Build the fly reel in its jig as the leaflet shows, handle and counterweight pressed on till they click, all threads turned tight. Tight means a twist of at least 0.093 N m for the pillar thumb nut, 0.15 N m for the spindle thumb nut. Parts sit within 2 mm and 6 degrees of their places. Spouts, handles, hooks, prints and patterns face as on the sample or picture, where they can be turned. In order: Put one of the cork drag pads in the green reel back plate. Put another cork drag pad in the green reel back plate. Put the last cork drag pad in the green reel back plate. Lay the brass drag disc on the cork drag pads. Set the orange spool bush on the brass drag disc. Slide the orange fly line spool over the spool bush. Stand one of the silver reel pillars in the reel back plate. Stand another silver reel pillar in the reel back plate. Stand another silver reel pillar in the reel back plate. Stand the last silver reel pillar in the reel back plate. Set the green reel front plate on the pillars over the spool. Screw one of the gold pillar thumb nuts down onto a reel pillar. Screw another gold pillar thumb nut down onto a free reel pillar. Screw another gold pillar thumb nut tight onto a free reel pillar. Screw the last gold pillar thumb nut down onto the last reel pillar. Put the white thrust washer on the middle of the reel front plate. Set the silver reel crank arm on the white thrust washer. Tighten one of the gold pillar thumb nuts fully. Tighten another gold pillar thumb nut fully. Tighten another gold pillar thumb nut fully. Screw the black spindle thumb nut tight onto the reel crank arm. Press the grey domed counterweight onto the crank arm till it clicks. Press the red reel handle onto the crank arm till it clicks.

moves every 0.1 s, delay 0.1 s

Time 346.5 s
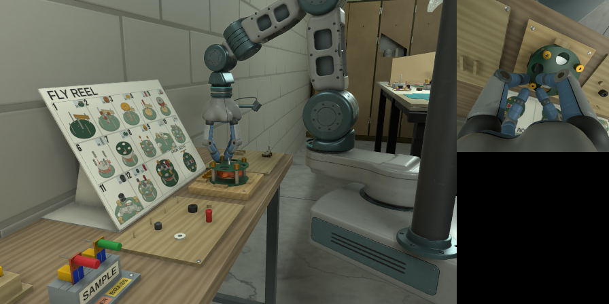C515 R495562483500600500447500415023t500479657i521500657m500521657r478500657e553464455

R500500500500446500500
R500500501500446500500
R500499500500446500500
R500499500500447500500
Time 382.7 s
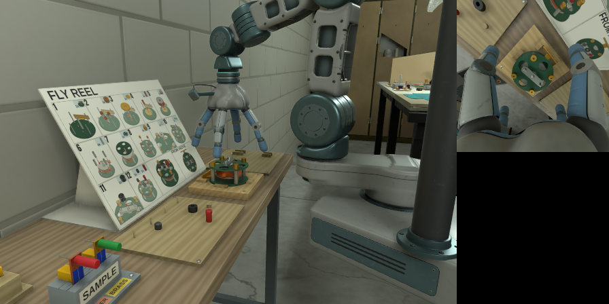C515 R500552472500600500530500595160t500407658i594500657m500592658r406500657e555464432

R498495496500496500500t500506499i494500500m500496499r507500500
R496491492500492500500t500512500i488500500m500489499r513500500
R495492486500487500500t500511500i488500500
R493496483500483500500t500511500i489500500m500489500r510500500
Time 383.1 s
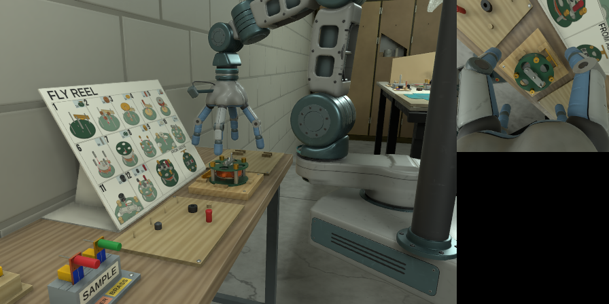C515 R499550469500600500520500598148t500417658i584500658m500584658r416500658e556464430

R492498482500482500500t500511500i489500500m500488500r511500500
R492499482500482500500t500511500i489500500m500488500r511500500
R492500481500481500500t500511500i489500500m500489500r510500500
R492500481500481500500t500511500i489500500m500489500r510500500
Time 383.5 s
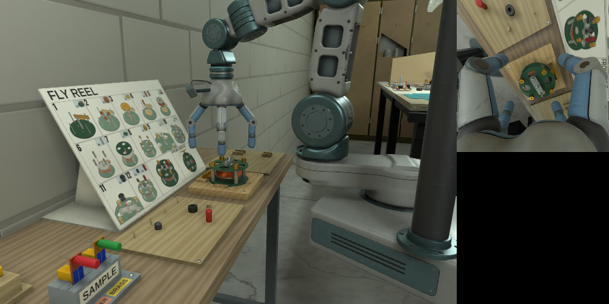C515 R495549461500600500492500600122t500430658i571500658m500571658r428500658e557464429

R492500482500481500500t500511500i489500500m500488500r511500500
R492500482499482500500t500511500i489500500m500488500r511500500
R492500482499482500500t500511500i489500500m500488500r510500500
R492500482500482500500t500512500i489500500m500488500r511500500
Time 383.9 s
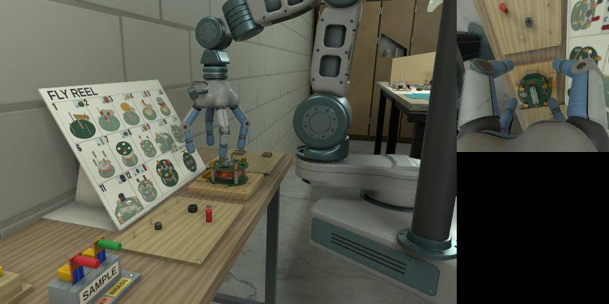C515 R492549453500600500465500594095t500444658i559500658m500558658r440500658e556464429

R493500481500481500500t500512500i488500500m500488500r511500500
R493501481500481500500t500512500i488500500m500488500r512500500
R492502482500482500500t500513500i488500500m500488500r513500500
R492503482500482500500t500513500i487500500m500487500r513500500
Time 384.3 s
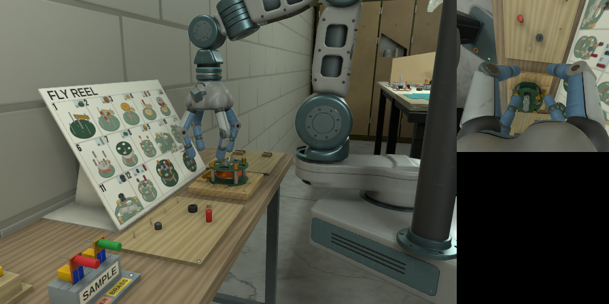C515 R488550446500600501441500581066t500459658i545500658m500544658r453500658e555464428

R492504482499481500500t500513500i487500500m500487500r513500500
R492505481499481500500t500512500i487500500m500487500r514500500
R492507482500482500500t500506499i487500499m500488499r514500499
R492509482500482500500t500505499i494500499m500494499r507500499
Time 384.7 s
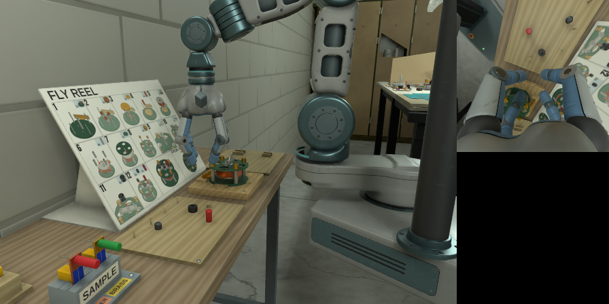C515 R485552438500600500421500562037t500473658i530500658m500529658r469500658e552463428

R492512482500482500500i494500500m500495500r507500500
R492515482500482501500t500506498i494500497m500494497r507500497
R492520482500482501500t500501500i497500500m500498500r503500500
R494524484499484500500t500506498i491500496m500491496r509500496
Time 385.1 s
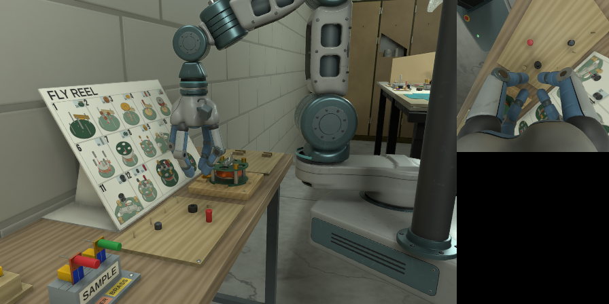C515 R481559430500600501408500538026t500478656i524500656m500523656r476500656e547464428

R496523490499489500500t500498501i502500501m500502501r498500501
R498518496500495500500i502500501m500502501r498500501
R500510499r496500502
hold
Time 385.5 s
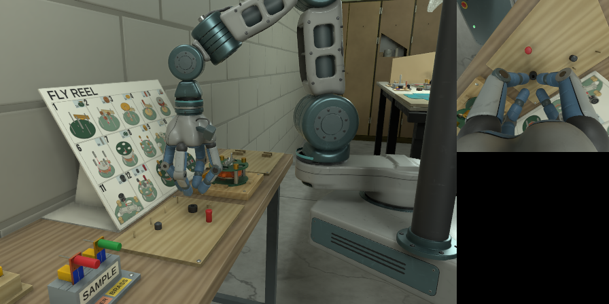C515 R480566427501600500404500529028t500476657i524500657m500524657r476500657e542464427

R500500500m500501501
hold
R500498500t500504500i496500500m500496500r504500500
R501493502500498500500
R504486506500496500500m500496500r504500500
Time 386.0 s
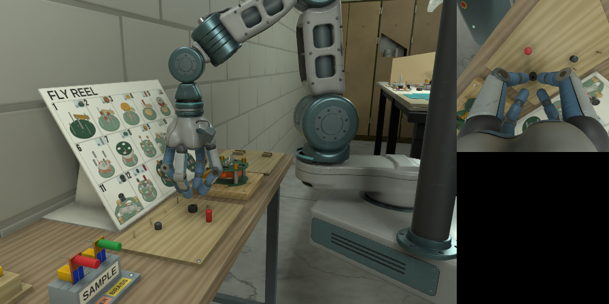C515 R480566427500600500404500529026t500478657i523500657m500523657r477500657e543464427

R510480514500492500500t500505497i491500496m500491496r509500496e520498504
R516479522500487500500t500499500i499500500m500499500r501500500e526498507
R520483528500484500500t500505498i492500496m500491496r509500496
R522488531500483500500t500510496i486500493m500486493r514500493
